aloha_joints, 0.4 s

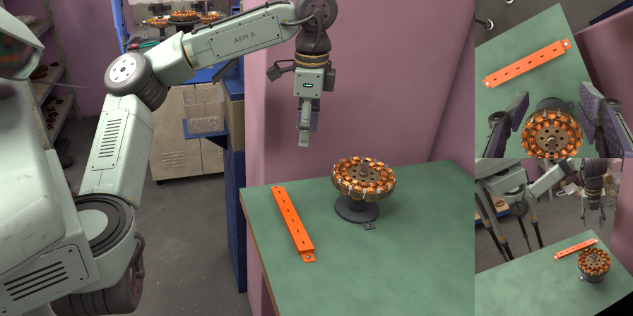R joints -62 118 70 89 -119 -108 10, 692 87 191, 1 1 -100, 72 69 1, 60. Torso joints 587. Camera 226 -415 557, 43 73 -54, 85 -52 -3
[-1.087, 2.061, 1.217, 1.550, -2.070, -1.885, 0.175, 0.50, 0.587]

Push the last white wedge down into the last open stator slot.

[-1.112, 2.056, 1.203, 1.575, -2.081, -1.892, 0.171, 0.50, 0.588]
